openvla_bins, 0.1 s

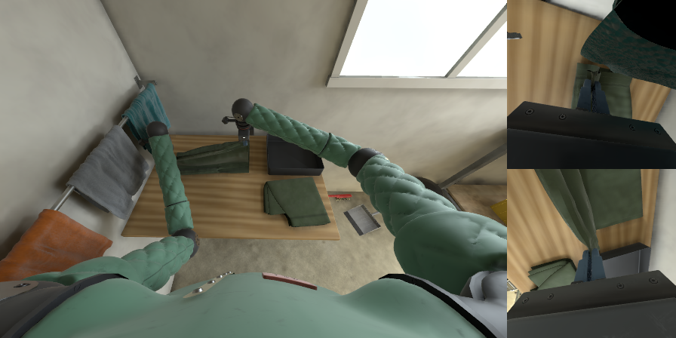R -42 -134 850, 0 47 88, 1 -88 47, 4. L -475 -62 931, -22 52 83, 2 -84 54, 5. Base. Head 0 52. Camera 1605, 0 -61 -79

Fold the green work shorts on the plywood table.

128 130 125 128 128 128 1 128 129 126 128 127 129 15 128 128 128 128 128
